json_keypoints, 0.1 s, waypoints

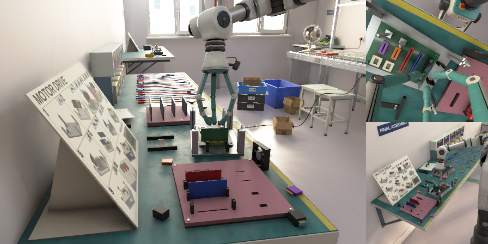R 453 -340 87, 7 23 -97, 26 94 24, 26, tips 0 -20 200, 16 10 199, -17 10 199. Base. Camera 762 423 361, -25 -91 -32, -96 27 -1
{"arm": {"points": [444.5, -367.7, 203.1, 447.1, -361.2, 81.2, 458.8, -318.4, 92.3], "thumb": [0.0, -19.6, 199.6], "index": [16.4, 9.6, 199.3], "middle": [-16.6, 9.8, 199.3]}, "base": [0.0, 0.0, 0.000]}

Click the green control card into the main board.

{"arm": {"points": [446.0, -361.1, 179.7, 448.4, -355.4, 57.6, 460.0, -312.3, 68.5], "thumb": [0.0, -19.9, 199.6], "index": [17.2, 9.1, 199.1], "middle": [-16.6, 9.9, 199.7]}, "base": [0.1, 0.0, 0.000]}
